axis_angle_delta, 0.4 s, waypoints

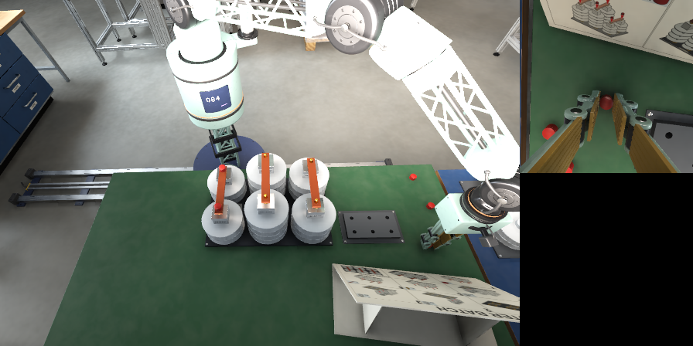R 964 489 22, 0 0 -100, -34 -94 0, 23. Base. Camera 1078 -78 852, -56 14 -82, 32 94 -6

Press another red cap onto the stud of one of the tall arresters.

position: -0.1 -0.1 0.9; rotation: 0.55 -0.67 -0.50 0.1; gripper: 0.1
base: 0.0 0.0 0.0
